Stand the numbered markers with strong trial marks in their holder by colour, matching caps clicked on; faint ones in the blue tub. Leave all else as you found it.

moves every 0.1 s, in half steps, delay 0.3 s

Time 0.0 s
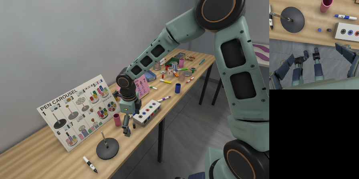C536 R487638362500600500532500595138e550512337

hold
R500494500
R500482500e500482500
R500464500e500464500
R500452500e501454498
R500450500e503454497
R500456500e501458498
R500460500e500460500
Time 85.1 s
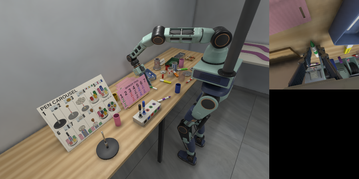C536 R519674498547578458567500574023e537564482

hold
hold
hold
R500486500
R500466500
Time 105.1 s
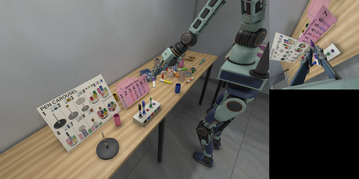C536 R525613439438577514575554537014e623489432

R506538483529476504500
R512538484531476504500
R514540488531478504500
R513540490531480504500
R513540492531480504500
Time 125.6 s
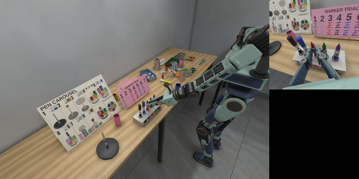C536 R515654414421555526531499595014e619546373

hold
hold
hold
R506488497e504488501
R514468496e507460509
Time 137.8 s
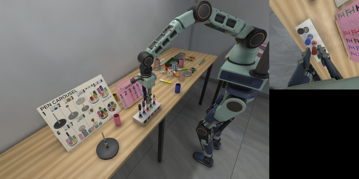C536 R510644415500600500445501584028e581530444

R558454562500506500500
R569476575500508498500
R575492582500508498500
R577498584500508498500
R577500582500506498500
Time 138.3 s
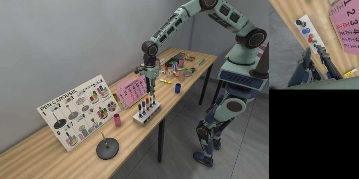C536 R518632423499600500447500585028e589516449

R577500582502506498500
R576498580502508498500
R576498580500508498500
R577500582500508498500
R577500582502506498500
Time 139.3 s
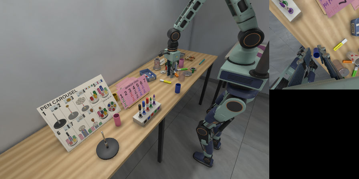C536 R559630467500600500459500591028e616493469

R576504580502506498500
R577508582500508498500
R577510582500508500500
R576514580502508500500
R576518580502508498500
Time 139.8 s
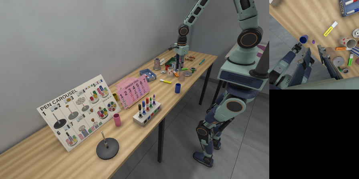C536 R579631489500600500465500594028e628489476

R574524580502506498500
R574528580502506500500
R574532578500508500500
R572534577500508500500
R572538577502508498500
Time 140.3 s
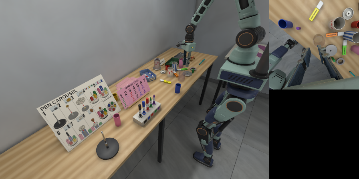C536 R600635511500600500472500596028e637490486

R571540575502506498500
R567542571502506500500
R564544567502508500500
R545540548
R522534523
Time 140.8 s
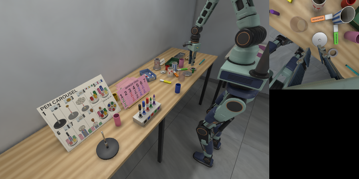C536 R619645532500600500478500598028e644497501

R505520505
R500506500
hold
hold
R500514500500502500500
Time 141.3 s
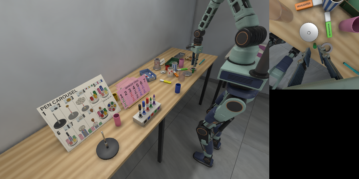C536 R629655543500600500482500598028e648505512

R502530502
R505548503
R505556503
R504554501500502500500
R502542500
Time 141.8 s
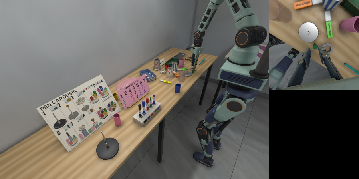C536 R629658543500600500483500598028e647507514

R500528500
R500518500
hold
R500502500
hold
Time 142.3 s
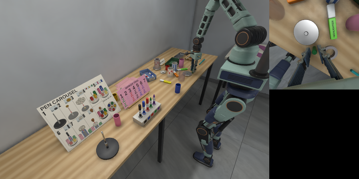C536 R630670544500600500484500599028e644516521

hold
R500500500500500500472
hold
hold
hold
hold
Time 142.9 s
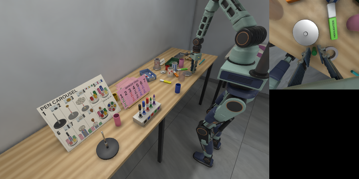C536 R630671544500600500484500599025e643517521

hold
R500488498
R497466496
R486444484500498500500
R465430465500496500500
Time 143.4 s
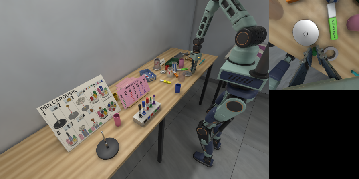C536 R630671544500600500484500599016e643517521

R448426447500494500500
R440430438498492500500
R438434436498492500500
R436434436498492500500
R438438434498492498500
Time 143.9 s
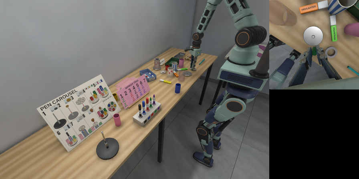C536 R623656537500600501481499598016e642504510

R436440433498492500500
R433444431498492500500
R431452429498492500500
R429460427498494500500
R427464426498494500500
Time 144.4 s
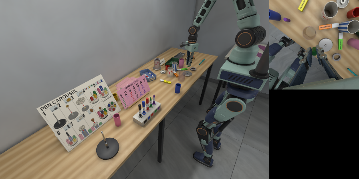C536 R607638519500600501473499596016e639491490

R424470424500492500500
R424478422500492502500
R424486422498492502500
R424492422498492500500
R422498420498492500500
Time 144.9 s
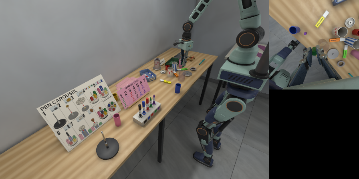C536 R587627499501600501467500594016e635487477

R422500420500494500500
R424500420500494502500
R424500420498492502500
R424500420498492502500
R422500420498492502500
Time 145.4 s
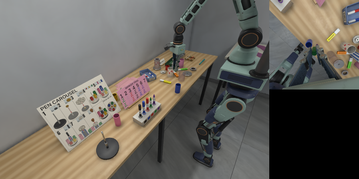C536 R567625477501600501460500592016e624489471

R424502420500492500500
R424502422500494500500
R422500420500494502500
R424500422500492502500
R424500420498492502500
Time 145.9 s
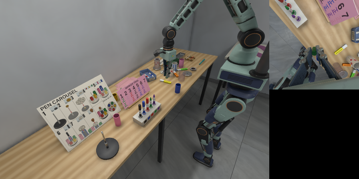C536 R546625455501600500454500589016e610496465

R424502420498492502500
R424506422500492502500
R426512424500492502500
R445522443
R474530471498498502500
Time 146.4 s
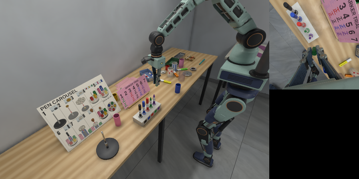C536 R526625433501600500448500585016e596508456

R493526493498498502500
hold
hold
hold
hold
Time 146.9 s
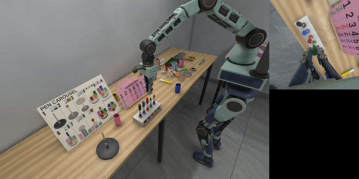C536 R514631421500600500445500583016e586519449

R506508501
R512516502
R510520503
R504520501
R502524500
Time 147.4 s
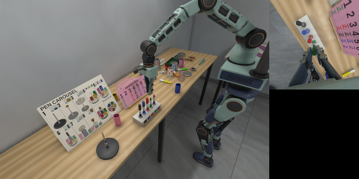C536 R515632421500600500444500583016e586519449

R502528498
R500530498
R500530500
R500522500
R500516500
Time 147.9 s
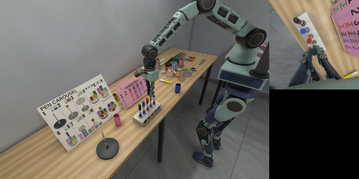C536 R516639421500600500444500583016e585521449

R500516500
R500514500
R500508500
hold
hold
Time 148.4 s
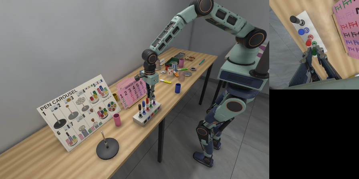C536 R516644421500600500444500583016e583524448

R500502500
hold
hold
hold
R500500500
hold
hold
hold
R500500500500500500512
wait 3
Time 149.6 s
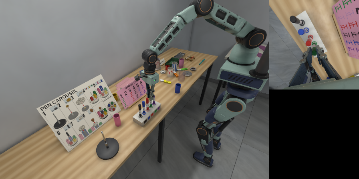C536 R516644421500600500444500583016e583524448

R500496500
R500478500
R507462507500498500500
R531454530500492500500
R556460554500486500500
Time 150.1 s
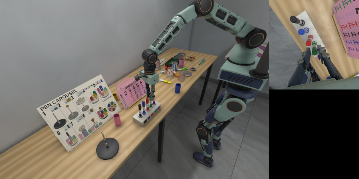C536 R516643421500600500444500583028e583524448

R571474571500482500500
R578492576500480498500
R578500576500480498500
R578500576500480498500
R578500578500478498500
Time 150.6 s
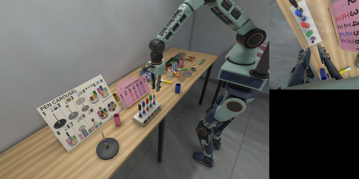C536 R528634434499600500435499576028e593511456

R578502578500478498500
R578506576500480498500
R578510576502480498500
R578520576502478498500
R575532574500478498500
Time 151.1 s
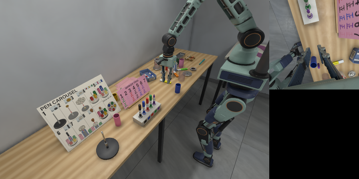C536 R549634454499600499422500562028e606500468

R571544569500480498500
R568552567502480498500
R563558562502480498500
R554558553500482500500
R533548532500488500500
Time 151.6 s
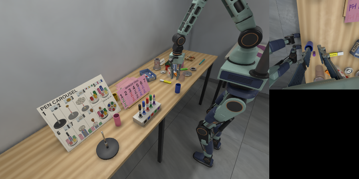C536 R569643474500600500411500546028e615497479

R514534512502494500500
R500516502502498500500
hold
R500500502
hold
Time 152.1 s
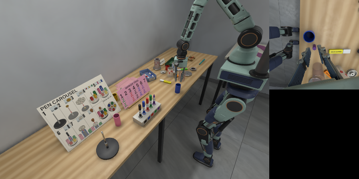C536 R579655483500600500406500535028e612503486

R500502500500500500510
R503514504
R505528507
R506544511
R508554511500498500500
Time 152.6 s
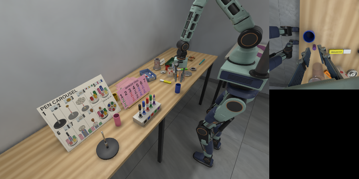C536 R579656484500600500406500535034e611504486

R505552507
R503540504
R500526502
R500516500
hold
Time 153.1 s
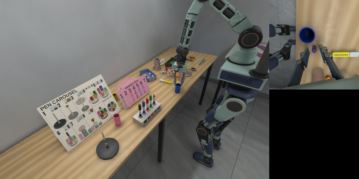C536 R580668486500600500406501534038e603512487

hold
R500500500502500500462
hold
hold
hold
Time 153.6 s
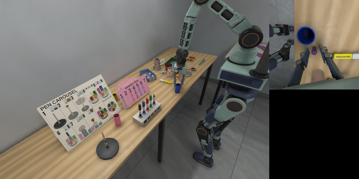C536 R581671486500600500406500534038e599515486

hold
hold
hold
R500486500
R500464500
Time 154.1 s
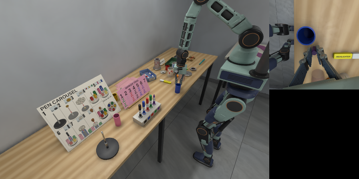C536 R581671486501600501406500534016e599515485

R500436498
R495412497
R491398493498510500500
R484398486498522500500
R477398479498528500500
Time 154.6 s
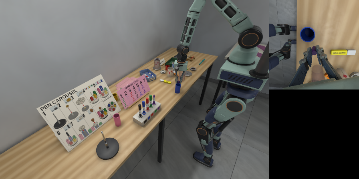C536 R580661486500600501406500534016e605509486

R470402474500532500500
R463410465500532498500
R451420453498532500500
R439440440498532500500
R431460431498532500500
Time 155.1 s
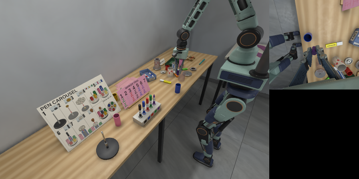C536 R575634481500600501416499554016e624493481

R431482425500530500500
R428494422500530502500
R428504422500526502500
R430512419498520502500
R430516423498512502500
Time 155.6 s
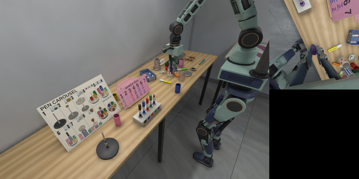C536 R558622464500600501435499576016e622490471

R428516423
R424514424
R423510428
R422510438
R420512447
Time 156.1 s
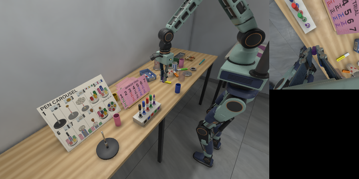C536 R539625442500600501445500584016e606499463

R439520466
R472528486500500502500
R496524499
hold
hold
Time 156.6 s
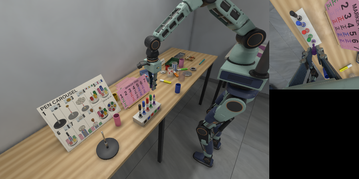C536 R520629428501600501445500584016e591513455

hold
R502500500
R510504501
R519510503
R517516504
R506520501
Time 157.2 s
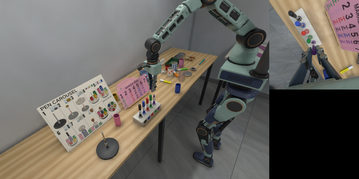C536 R520632428500600501445499584016e590514455

R502526500
R500528500
R500528500
R500526498
R500524498
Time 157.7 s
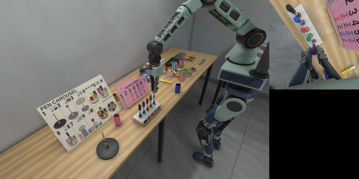C536 R523636429500600501445499584016e590514455

R500518500
R500514502
R500514500
hold
R500504500
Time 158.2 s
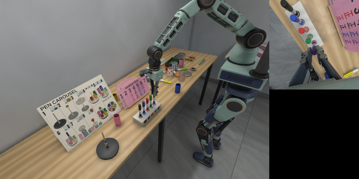C536 R523643429500600501445499584016e588518454

hold
hold
R500504502500500500539
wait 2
R500500500
hold
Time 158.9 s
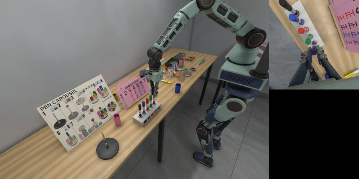C536 R523644429500600500445499584016e587519454

hold
hold
hold
R500486500
R500464500
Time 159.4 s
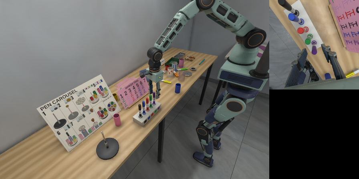C536 R523645429500600500445499584055e587519454

R520444501
R555432504
R584434508
R596444510
R600454510
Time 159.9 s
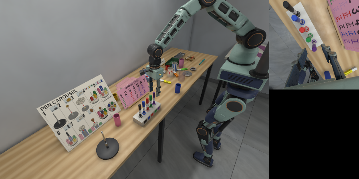C536 R525638429499600501445499584055e590514455

R600458510
R584464508
R557476506
R531488504
R512496502
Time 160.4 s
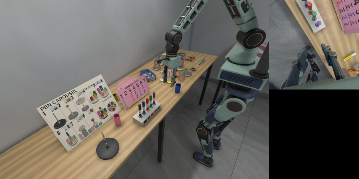C536 R550623432498600501445499583055e611494456

hold
hold
hold
hold
hold
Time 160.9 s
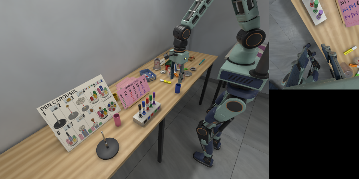C536 R558619433499600501445499583055e619489456

hold
hold
hold
hold
hold
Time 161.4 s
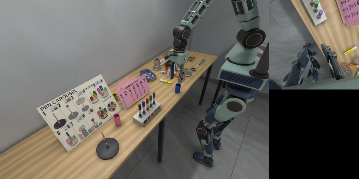C536 R558619433500600501445499583055e618490456

hold
hold
hold
hold
hold
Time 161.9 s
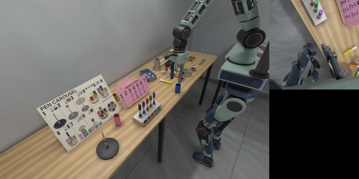C536 R558619433500600501445499583055e618490456

done
